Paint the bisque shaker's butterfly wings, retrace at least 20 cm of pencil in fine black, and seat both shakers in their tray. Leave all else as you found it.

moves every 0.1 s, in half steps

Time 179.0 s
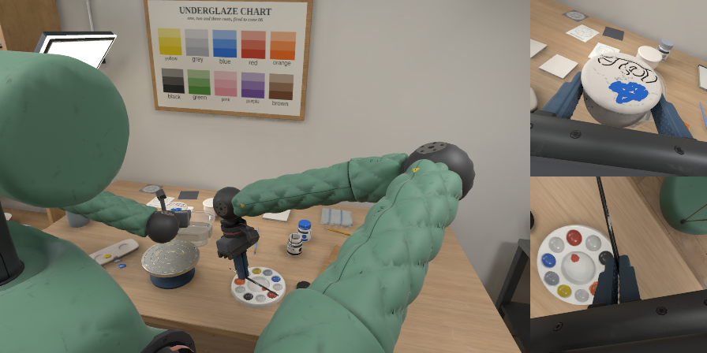C524 R483665437520597484446497416004e575561390 L420649501490534593599500510077e307592456

R478584423504422494500 L384528458500476500500
R483582437502438494500 L398530461500480502500
R488570459502458496500 L426520470502486502500
R495562476502478498500 L459510484
R499546490500494500500 L490502495500496500500
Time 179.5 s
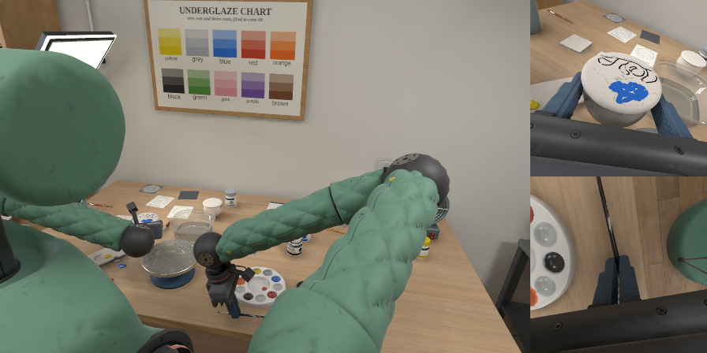C524 R480685425529596496486500401004e569569397 L400655494478534592597500523077e293595445

R502528498
R502516498500500500500
hold
R500500498502500500520
hold
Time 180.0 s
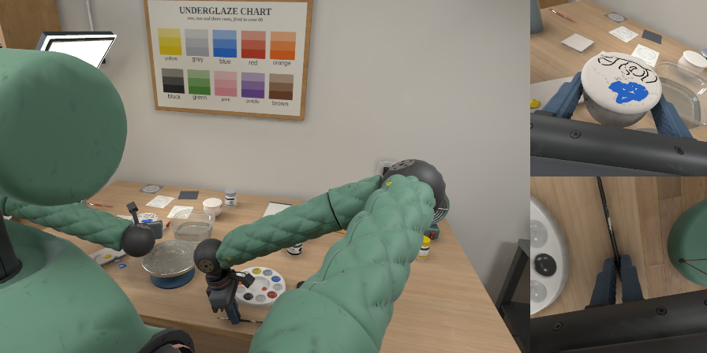C524 R479689425529596496486500401019e569572398 L400655494477534591597500524077e293595445

hold
hold
hold
hold
hold
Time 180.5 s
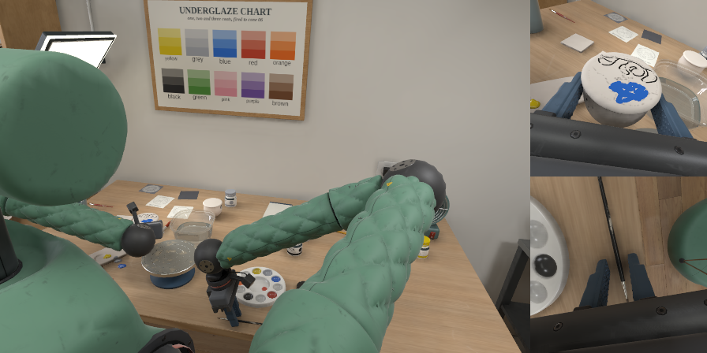C524 R480689425529596496486500401024e569572398 L400656494477534591597500524077e293595446

L500496496
L502496496
L502496496
hold
hold
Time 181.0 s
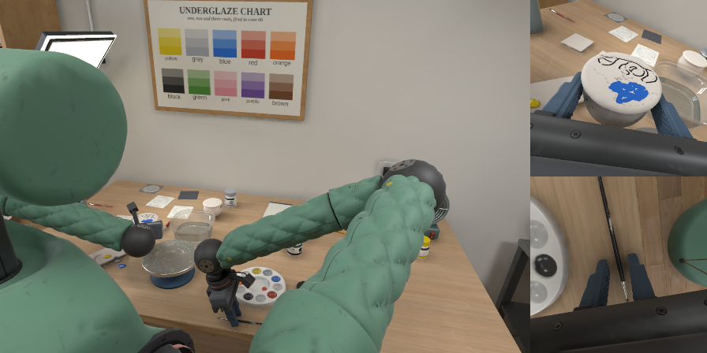C524 R480689425529596496486500401024e569572398 L400656494477534591597500524077e294595446

R498488498
R494476498e490486504
R494456502500494500500
R501444510500486502540
R536452530498460508540
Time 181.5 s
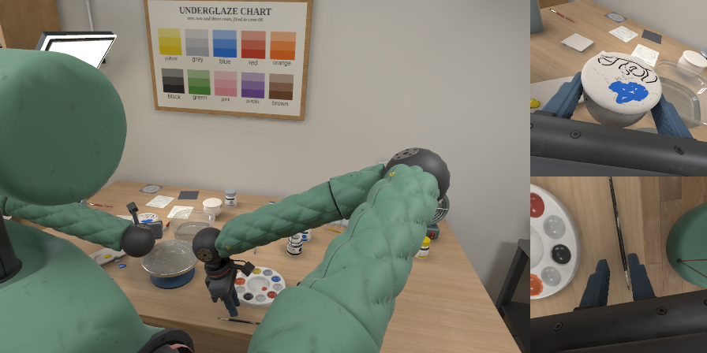C524 R479679427528596499495500400024e569566397 L400656494477534591597500524077e294595446

R571470549499434512540
R589486554499424514540e575490432
R591492554497422514520e571498432
R587492552495424512500e559502439
R585492550493426510500
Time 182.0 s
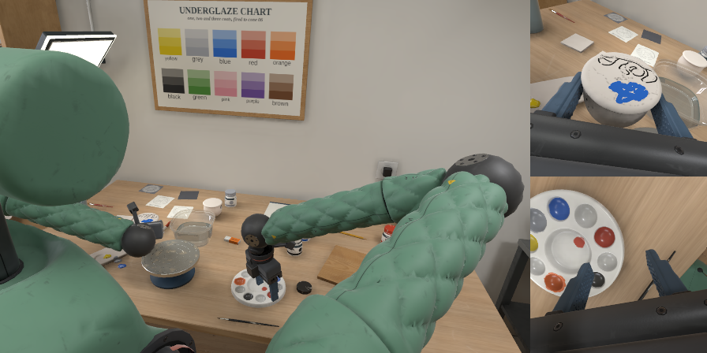C524 R503677442512599509560500420066e588562378 L400655494477534591597500524077e293595446

R580492546493428510500
R582492546490428508500
R582494544490428506500
R576494542490432504500e515518485
R572494538490438503500e508514494
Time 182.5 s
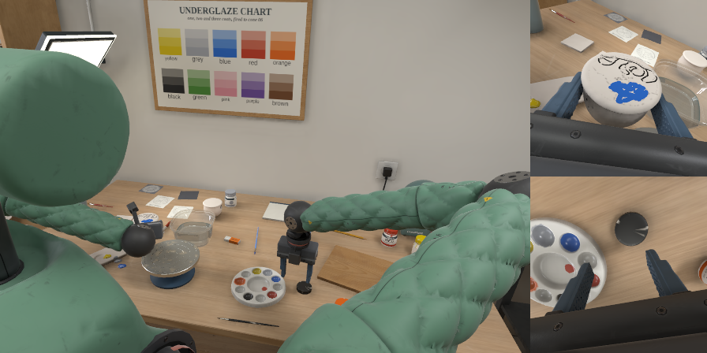C524 R524675455501600503596500474066e598565367 L400655494477534591597500524077e293595445

R560494529492450502500
R531496512496474500500
hold
hold
R498498496500500500500
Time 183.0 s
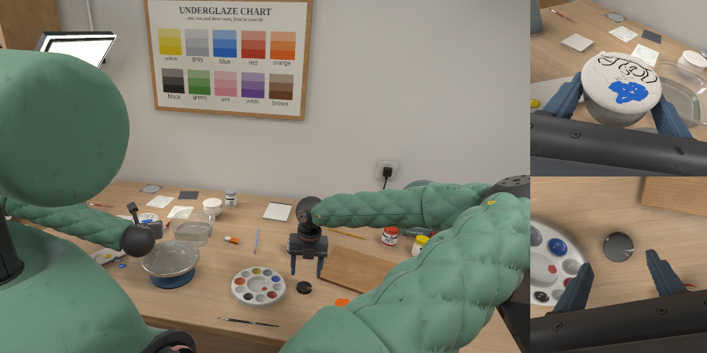C524 R530675458500600500600500490066e599566366 L400655494477534591597500524077e293595445

R500498498
hold
L498498500500504500500
L490502503500510500500
L473510511500520500500e456488460
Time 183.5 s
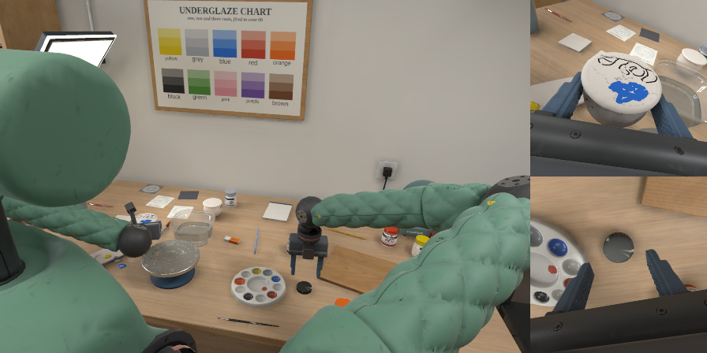C524 R530675458500600500600500490066e599566366 L398656495482534592598500519077e291595443

L453522526502536500500e422484424
L436532535502548500500
L430536534500554500500
L429536532500556500500
L433540529500552500500
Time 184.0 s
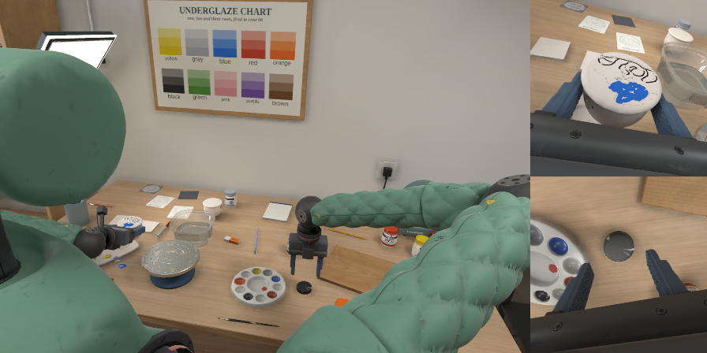C524 R530675458500600500600500490066e599566366 L381666504524534591597500475077e265593413

L437546527500548500500
L459544516500532500500
L478542507500516502500
L492530502
L498518498
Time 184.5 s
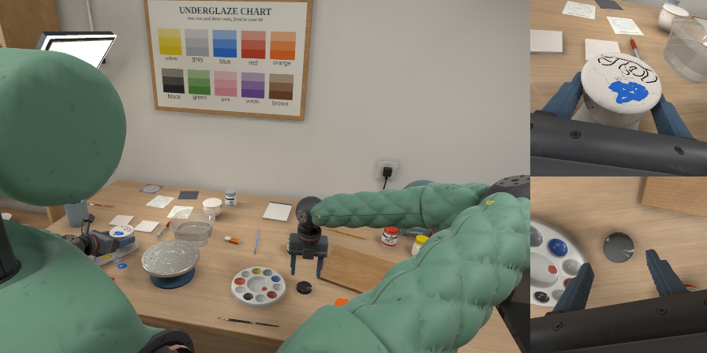C524 R530675458500600500600500490066e599566366 L373677508541534585590501456077e259593403

L500506496
hold
hold
hold
hold
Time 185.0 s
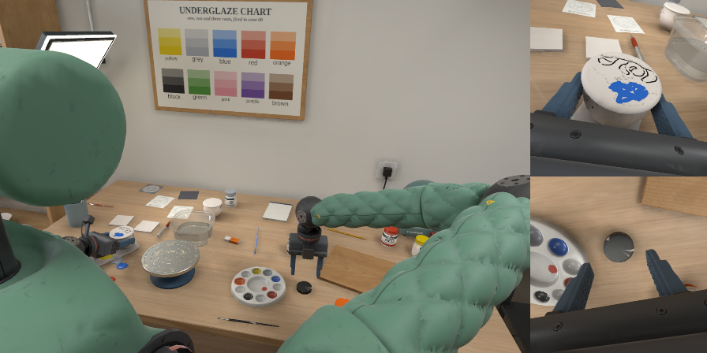C524 R530675458500600500600500490066e599566366 L373678508541534585590501456077e260593403

hold
L502496498500500500527
hold
hold
hold
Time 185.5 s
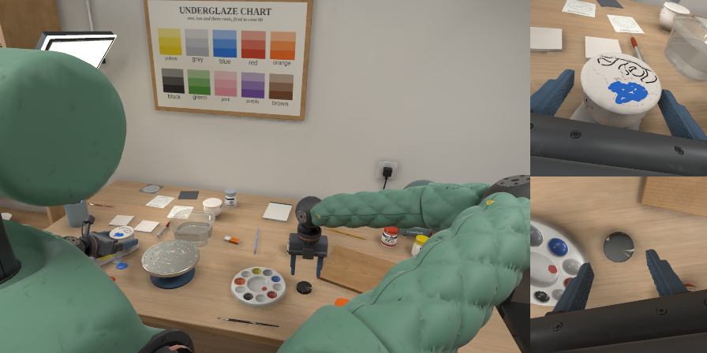C524 R530675458500600500600500490066e599566366 L373678508541534585590500456104e260593403

hold
hold
hold
hold
hold
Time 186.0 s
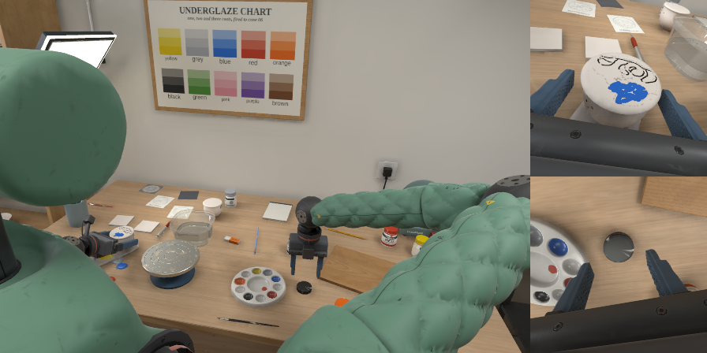C524 R530675458500600500600500490066e599566366 L373678508541534585590500456104e260593403

hold
L500494496
L498488492
L495474488
L491454478
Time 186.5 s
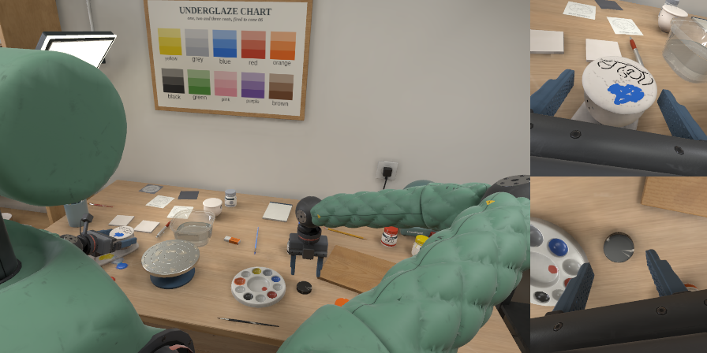C524 R530675458500600500600500490066e599566366 L373675506541534585590501456104e258592401

L491440470498500500476
L500438466492502502500e484500459
L517448471486502507500e491498482
L537468482479502513500e509492526
L553490487471504515500e523490559
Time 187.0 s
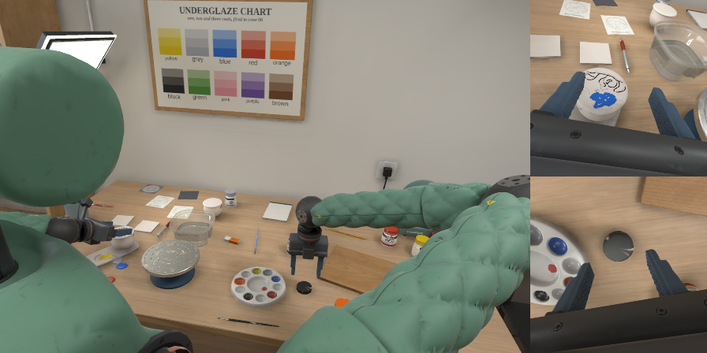C524 R530675458500600500600500490066e599566366 L377663500539547579589501455080e255591393

L560498489467504518500
L565498487463504520500
L577498482459504522500
L589498479455504522500
L605498479453506524500
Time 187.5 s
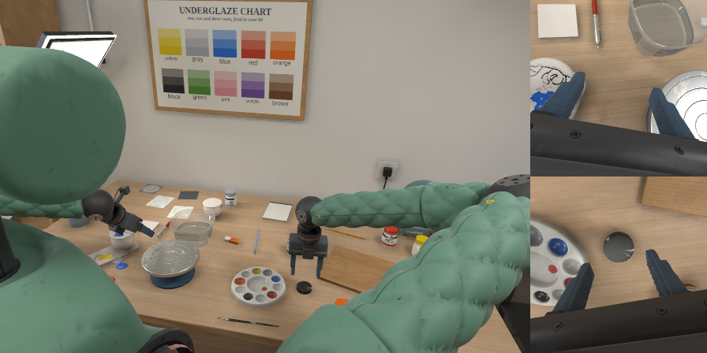C524 R530675458500600500600500490066e599566366 L397663496530579553587500451080e266591415

L615498478453506526500
L621500478459506526500
L621498480465506522500
L617500480475506515500
L619502482484506509500e623500594
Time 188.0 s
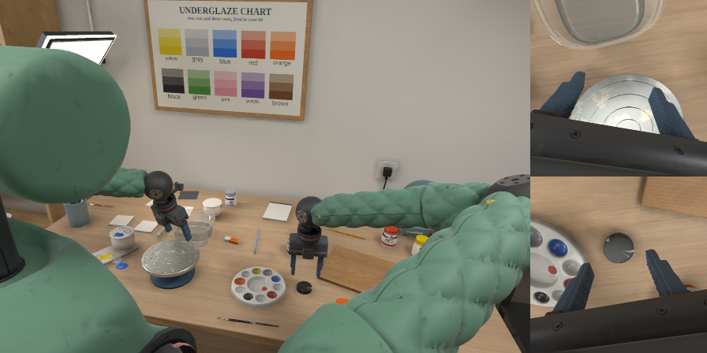C524 R530675458500600500600500490066e599566366 L430664492515596524584500446080e297591448

L621506486494506502500e618504580
L624508492504506498500e614512568
L622512492514506491500e603518555
L626514494521506485500
L622514496529506479500
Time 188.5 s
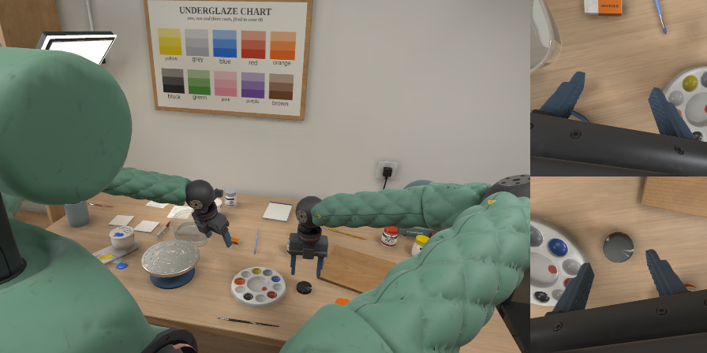C524 R530675458500600500600500490066e599566366 L464668490523592532581500441080e325594465

L624516496535508474500
L626514498540506468500
L630516499546506462500
L622516500550506459500
L614514498550506459500
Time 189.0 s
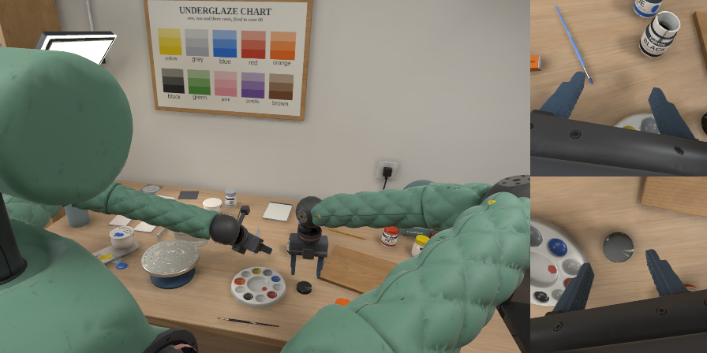C524 R530675458500600500600500490066e599566366 L498673491550562561577500437080e346611471

L602512495546506462500
L584508496540506466500
L552502497527504477500
L520500497513502489500
hold
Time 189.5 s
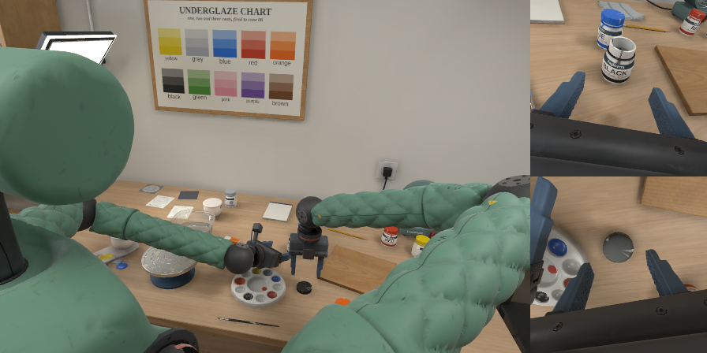C524 R530675458500600500600500490066e599566366 L513675490562535571575500434080e357629469

hold
hold
hold
L498498500
L498498500
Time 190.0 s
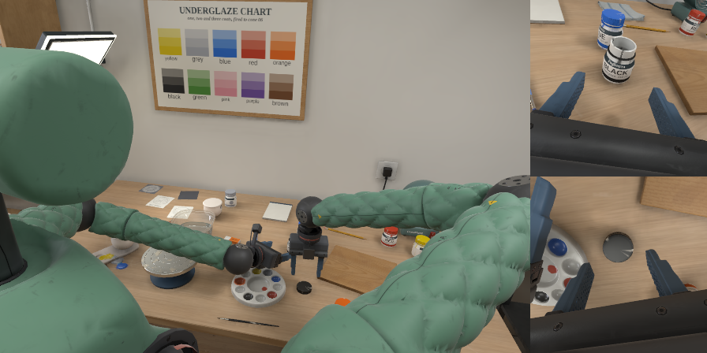C524 R530675458500600500600500490066e599566366 L513675490562534571575500434080e357630468

L498498500
hold
hold
Le508496504
Le512480509
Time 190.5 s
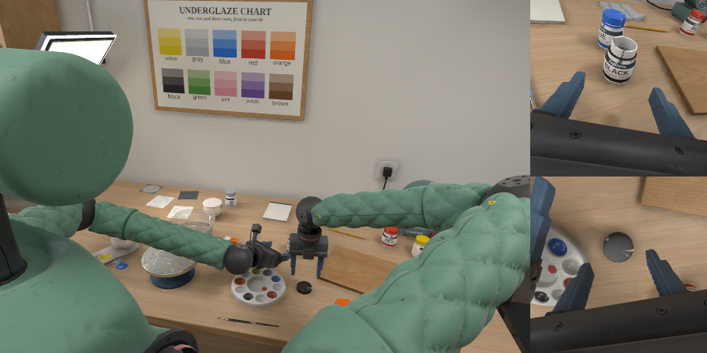C524 R530675458500600500600500490066e599566366 L513676491562534571575500434080e357629469

Le519462515
Le523454517
Le525450517
Le527452515
Le527450515
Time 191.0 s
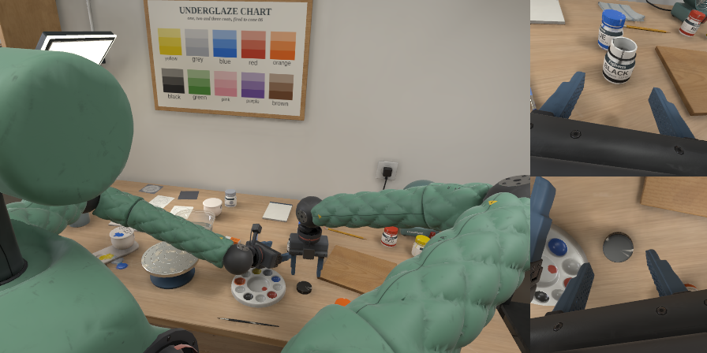C524 R530675458500600500600500490066e599566366 L513676490562534571575500434080e361616473

Le531446514
Le531450512
hold
hold
hold
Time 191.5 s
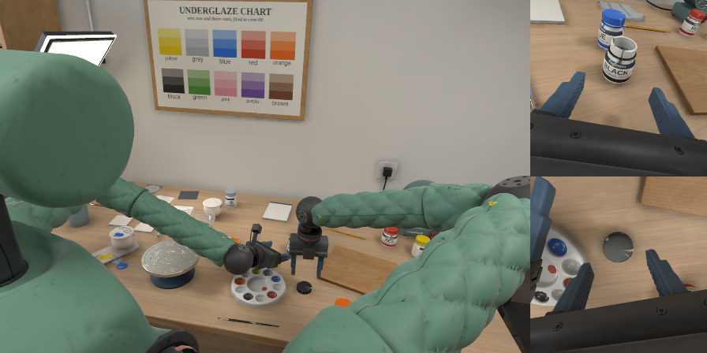C524 R530675458500600500600500490066e599566366 L513676490562534571575501434080e365607475

hold
R498502498
R500512498
R500530498
R500544498
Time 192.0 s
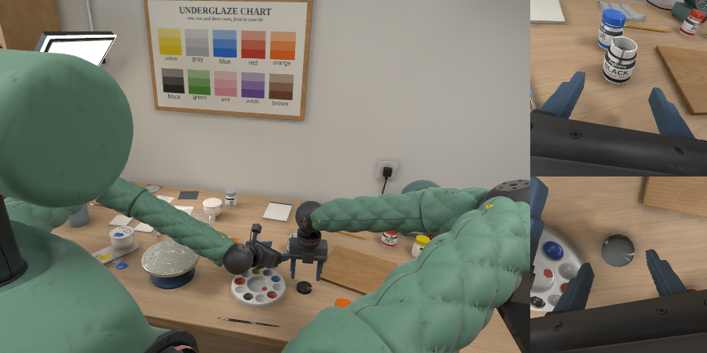C524 R530680458500600500600500490066e599568367 L513676490562534571575501434080e365607475

R500546498
R498538498
R498526498
R500514498e493512512
R500506498e493510512
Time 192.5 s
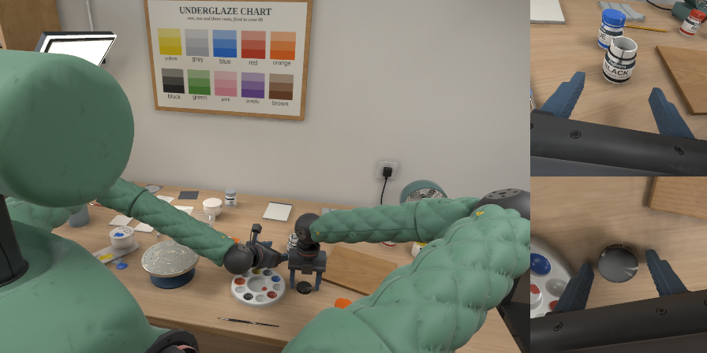C524 R530689458500600500600500490066e598573369 L513676490562534571575500434080e365607475

hold
hold
R498498498500500500460
R500498498500500500460
R500498498500500500460
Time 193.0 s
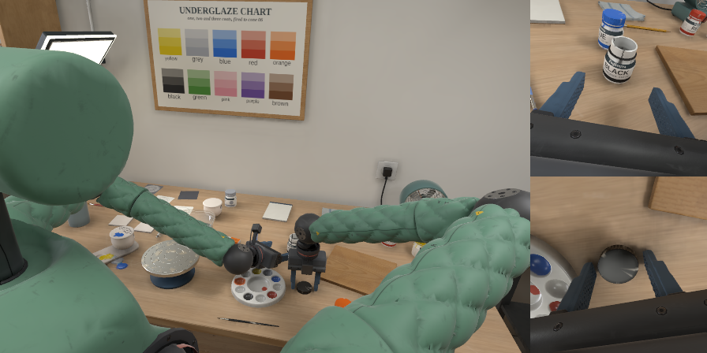C524 R530689458500600500600500490049e598573369 L513676491562534571575500434080e365606475

R500496498500500500460
R498496498500500500490
R498496498502500500490
R498498498502500500490
R500498498500500500500
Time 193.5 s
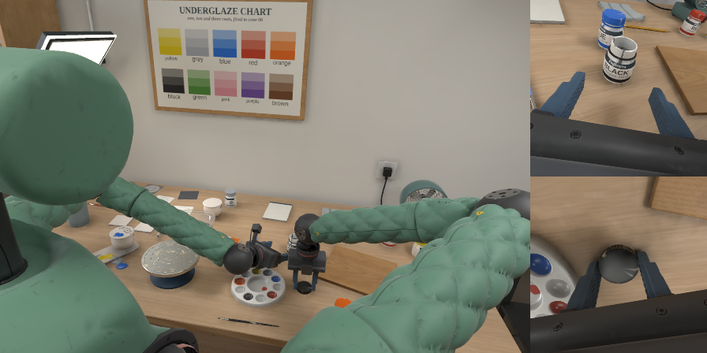C524 R530689458500600500600500490045e598573369 L513676490562534571575500434080e365606475

hold
hold
hold
hold
hold
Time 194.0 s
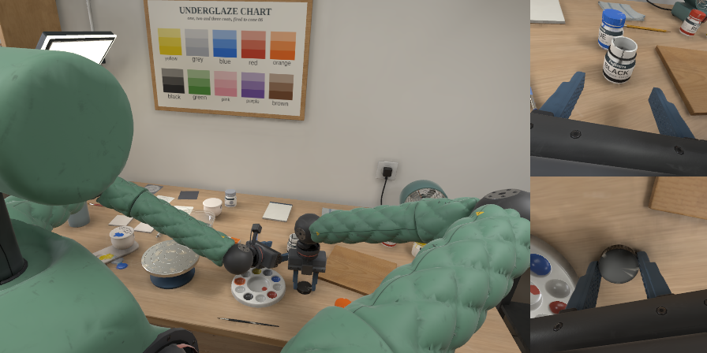C524 R530689458500600500600500490045e598573369 L513676491562534571575500434080e365606475

hold
hold
hold
R498498500
hold
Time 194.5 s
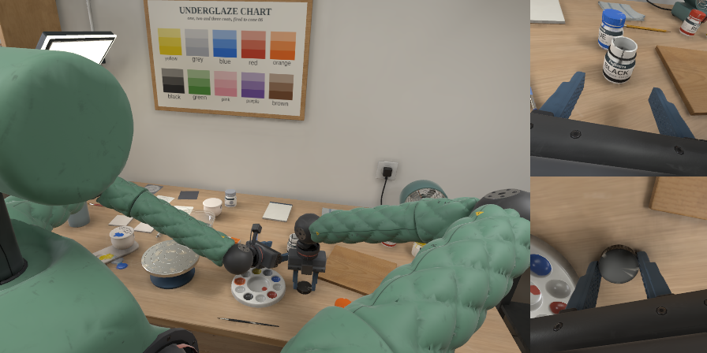C524 R530689458500600500600500490045e598573369 L513676490562534571575500434080e365606475

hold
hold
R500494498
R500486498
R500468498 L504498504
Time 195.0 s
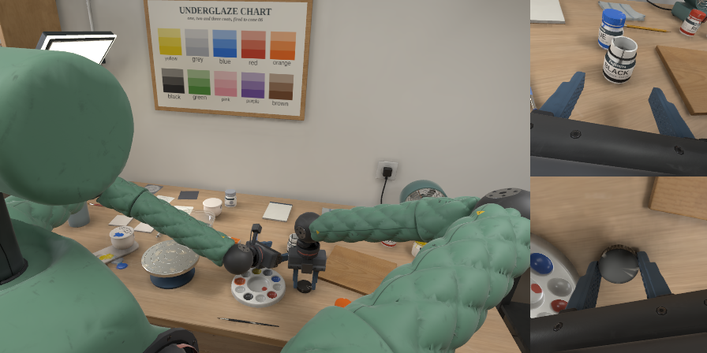C524 R530687458500600500600500490045e598573369 L513676491562534571575500434080e365606475

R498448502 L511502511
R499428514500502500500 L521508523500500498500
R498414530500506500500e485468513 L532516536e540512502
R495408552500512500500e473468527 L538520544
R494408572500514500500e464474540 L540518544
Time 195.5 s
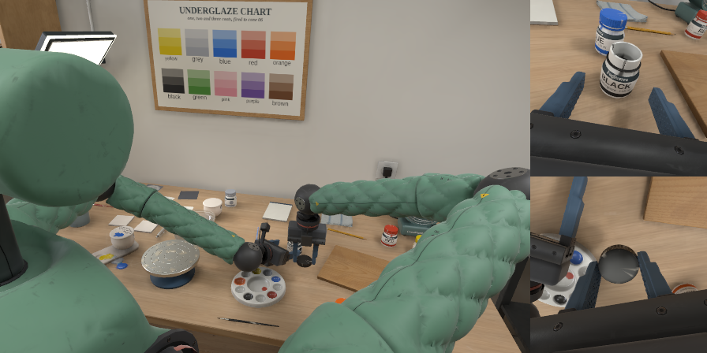C524 R529666467500600500599500484046e596564369 L521680500562534571575500434080e372608475

R492422586500516500500e453484554 L536516540
R491440597500518500500 L530514533
R489474605500520498500 L521508523
R489510607502522498500 L513504513500500500460
R491544599502520500500 L504500506500500500460
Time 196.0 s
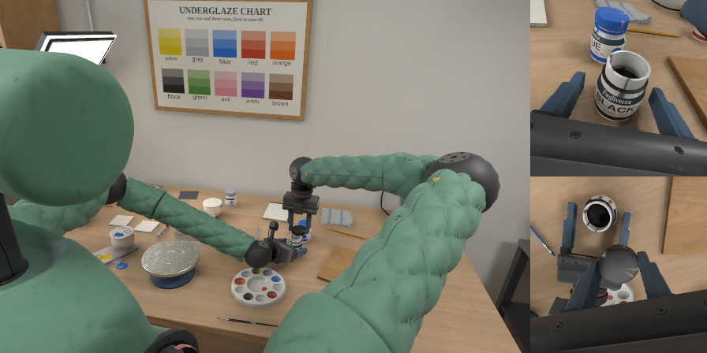C524 R527659495500600499594500467045e582563385 L527683507562534571575500434078e379610475

R492558582502516500500 L500498500500500500460
R495552554502512500500e447552555 L500496498500500500460
R497536524e466540536 L500496496500500500490
R502522506 L500496496500500500490
R502514498 L502496496500500500490
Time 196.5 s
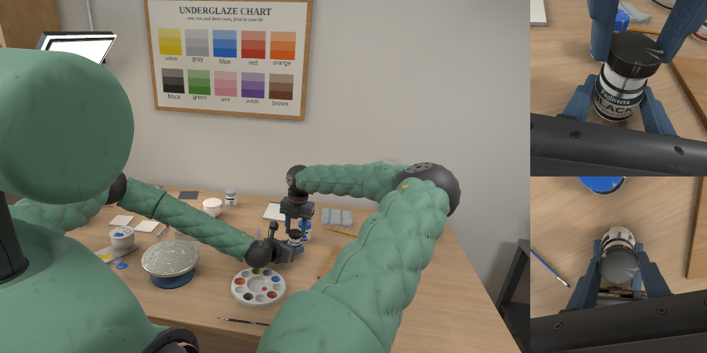C524 R526671505500600500592500461045e573572394 L527683507562534570575499434052e379610475

R502508498
R500506498
R500504500
hold
hold
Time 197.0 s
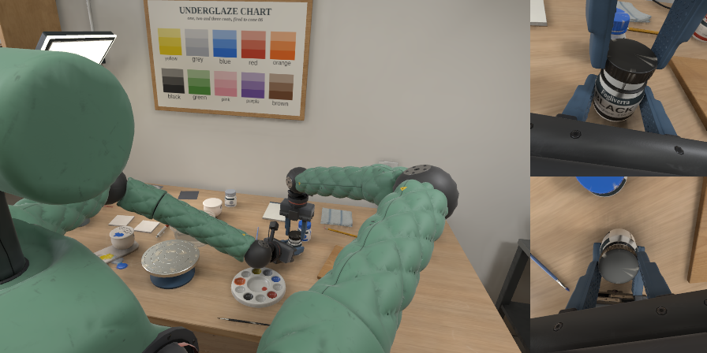C524 R526672506500600500592500461045e573573395 L527683507562534570575499434052e379610475

R498496496
L500496498
R498496496
R500496494
L500496498
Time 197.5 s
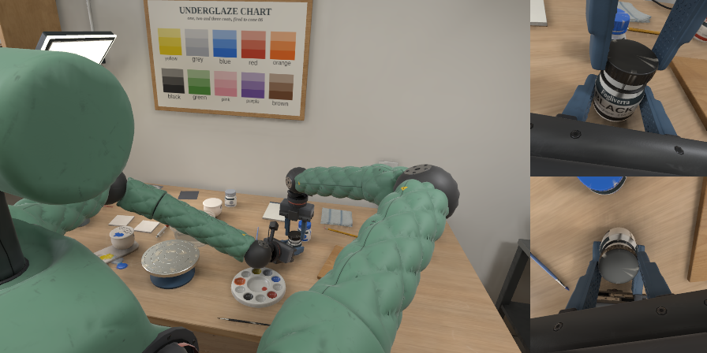C524 R526672505500600500592500461045e573573395 L527683507562534570575499434052e379610475

R502498496
R504498496
R504498498
R504496500
R502496500
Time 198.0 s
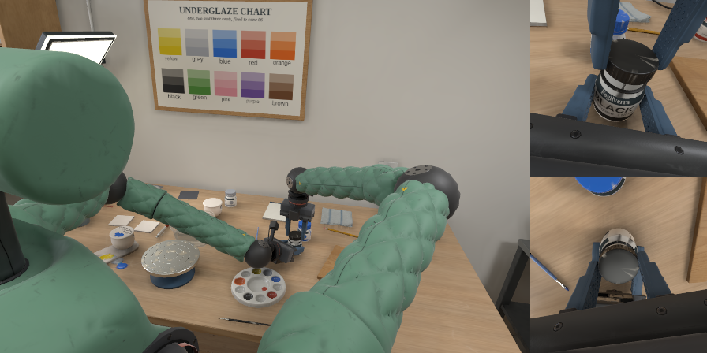C524 R526672506499600500592501461045e573573395 L527683507562534570575499434052e379610475

R500496500
R498498498
R498498494
hold
hold
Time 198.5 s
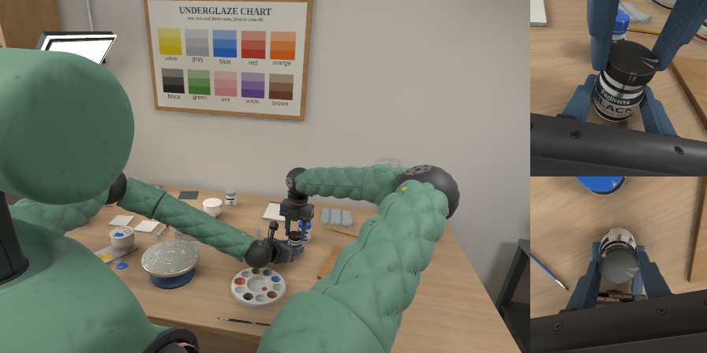C524 R526673505500600500592500461045e573573395 L527683507562534571575499434052e379610475

hold
hold
hold
L502496498
hold
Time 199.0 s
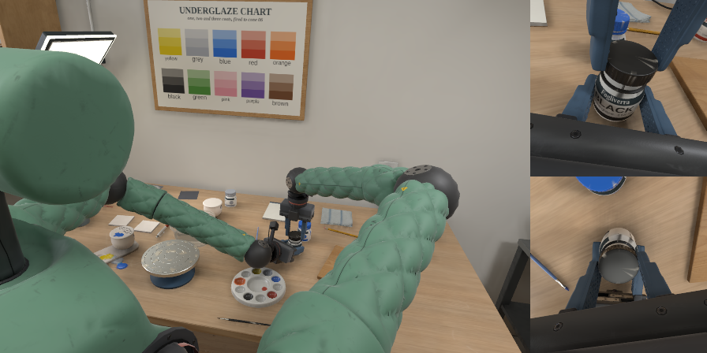C524 R526673505500600500592500461045e573573395 L527683507562534571575499434052e379610475

hold
hold
R500500498
R500502498
R502502498
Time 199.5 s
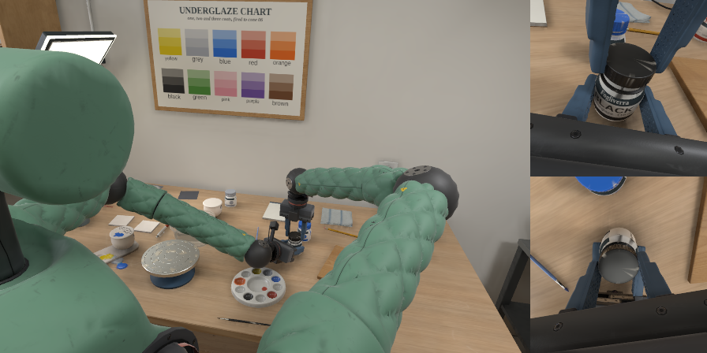C524 R526673505500600500592500461046e573574395 L527683507562534570575499434052e379610475

R502502498500504500500
R500498496500518500500
R500498496500538500500
R500498496500566500500e485504511
R500498498500590500500 L500494498
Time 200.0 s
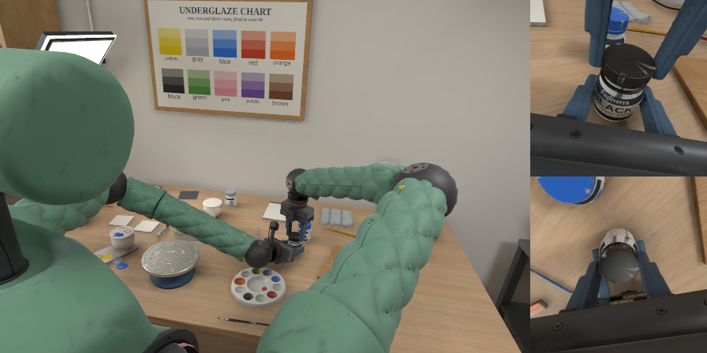C524 R526674505500600500571500429045e572572395 L527683507562534570575499434052e379610475

R500498498500598500500
R500500496500602500500
R500500496500600500500e481500513
R500498496500600500500
R500498496500602500500
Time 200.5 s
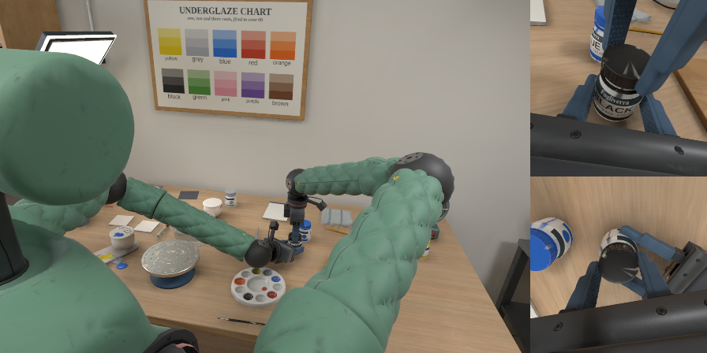C524 R526674505500600500484500401045e570567396 L527683507562535570575499434052e379610475

R500500498500602500500e477502517
R500500498498602500500
R500498498498602502500e475500517
R500500496500602502500
R500498496500602500500
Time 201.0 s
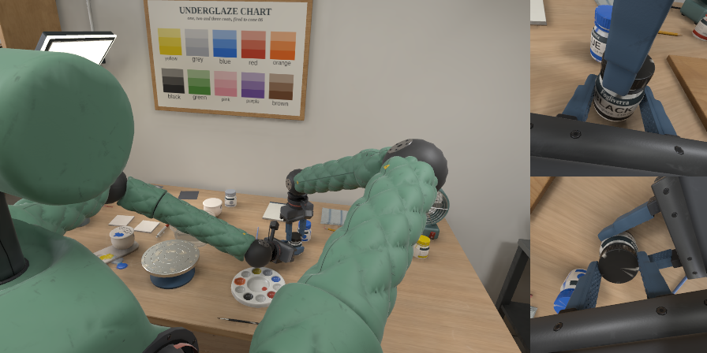C524 R526674505500600501410501457045e566561397 L527683507562535570575499434052e379609475

R500498496498600500500
R500500498498600502500e471502519
R500500498500600502500
R500498496500604502500
R500500496498602502500
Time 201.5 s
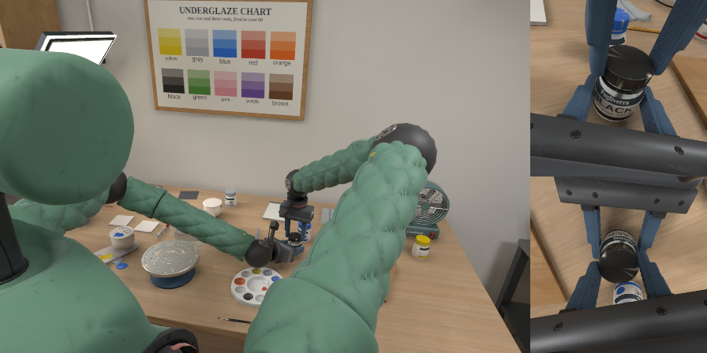C524 R526674505501600501413500549045e560554399 L527684507562535570575500434052e379609475

R500498498498602502500e467504522
R500498498500600502500
R500498496500602502500
R500500496500604502500
R500500498500598502500
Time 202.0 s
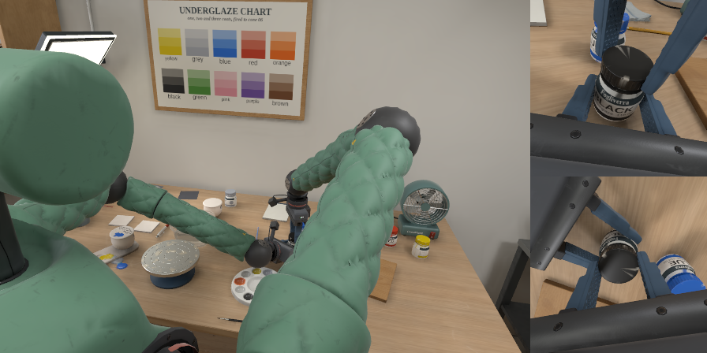C524 R526674505501600500488500599045e552547402 L527683507562535570575500434052e379609475

R500500498500584502500e493526512
R500498498500568502500e518546505
R502500496500552502500e528554503
R502500496500540502500e524550503
R500500496500530502500e516546505
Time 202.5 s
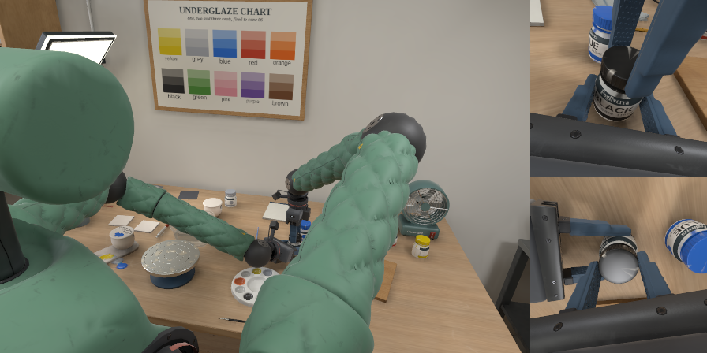C524 R526674505501600500538500592045e555550401 L528683507563535569574500433052e379609475

R500500498502524502500e510542507
R500498498500516502500 L498494498502494498500
hold
R500500498500506502500e504536508 L500496498
Re504536508
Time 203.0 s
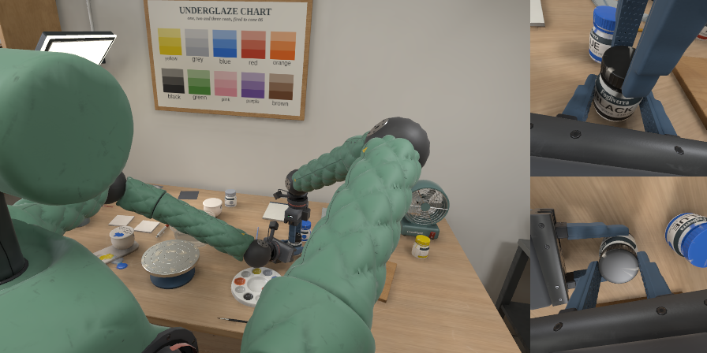C524 R526674505500600500545500589045e557552401 L527683507563534569574500433052e378610475

hold
R500498498502506500500e502532508
Re502532508
R500498498500506502500
hold
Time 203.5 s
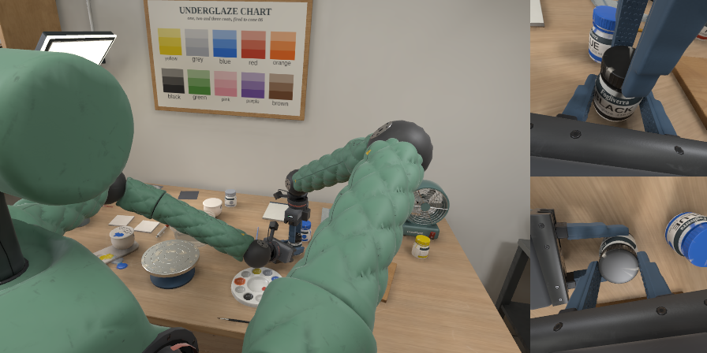C524 R526674505500600500545500589045e559553400 L527683507564534569574500432052e378610475

hold
L500494498500494500528
hold
hold
hold
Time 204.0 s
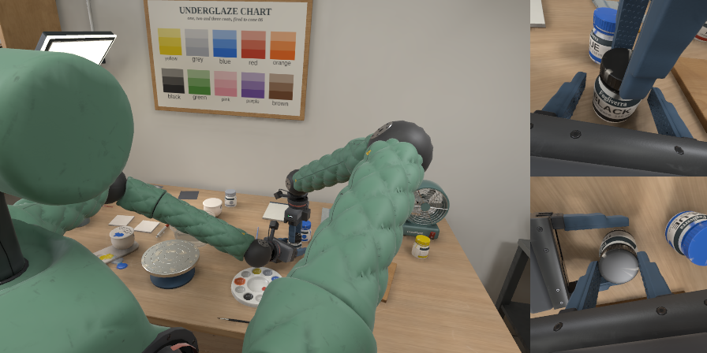C524 R526674505500600500548500588045e559553400 L528683507563534570575499433080e379609475

R502498496
hold
hold
hold
hold
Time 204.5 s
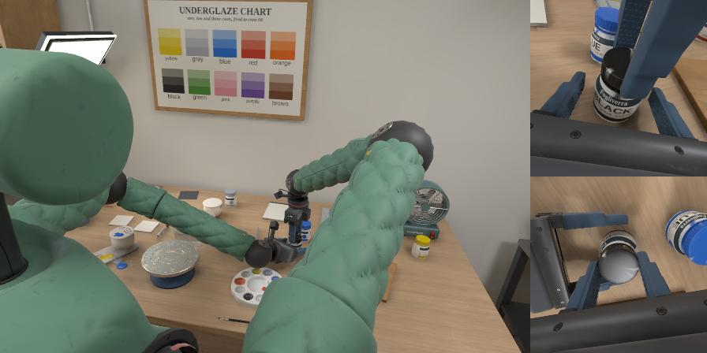C524 R526674505500600500548500588045e559553400 L527683507562534571575499434080e379610475

hold
L500496496
L496494490
L487490483
L472482467
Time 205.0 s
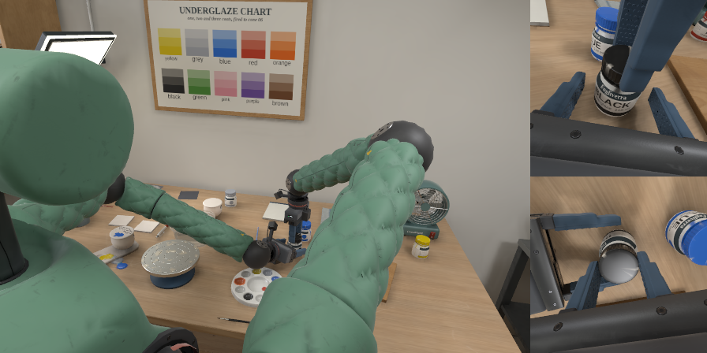C524 R526674505500600500548500588045e559553400 L525682505562534571575499434080e378610475

R500498498 L456472454500500500524
R500494498 L442464453498498502500
R498488496e504528506 L428458464494496506500e446464501
R492472490502498500500e516526497 L411448478487494511500e430440498
R477462479500494500500e524526493 L398440495483492515500e418426496
